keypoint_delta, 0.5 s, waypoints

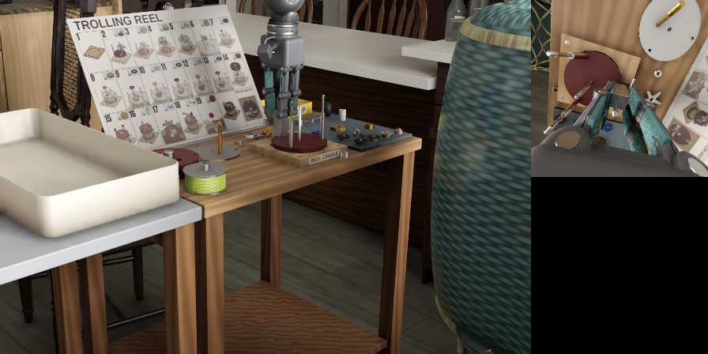R 36 385 1569, 0 100 0, -68 -1 74, 24. Camera 473, 0 33 95, 100 -1 0

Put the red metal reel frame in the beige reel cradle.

R500494500494500505506501492
